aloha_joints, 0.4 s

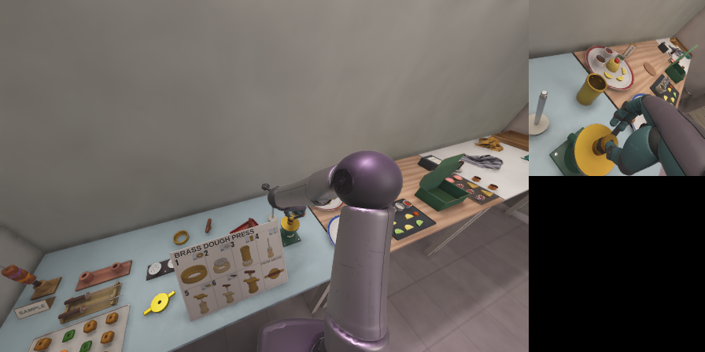R joints -1 34 22 107 -71 48 118, 550 60 173, 2 0 -100, 69 -72 1, 25, tips 17 33 121, 24 72 125, 6 73 125, -10 41 63, -22 40 57. Torso joints 680. Base. Camera 27 158 826, 77 4 -63, 5 -100 0
[-0.014, 0.590, 0.381, 1.862, -1.245, 0.836, 2.057, 0.26, 0.017, 0.033, 0.121, 0.024, 0.072, 0.125, 0.006, 0.073, 0.125, -0.010, 0.041, 0.063, -0.022, 0.040, 0.057, 0.680, 0.000, 0.000, 0.000]

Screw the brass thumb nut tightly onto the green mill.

[0.054, 0.567, 0.407, 1.939, -1.386, 0.677, 1.959, 0.42, 0.014, 0.019, 0.125, 0.025, 0.072, 0.125, 0.006, 0.073, 0.125, -0.010, 0.041, 0.066, -0.021, 0.040, 0.059, 0.680, 0.000, 0.000, 0.000]
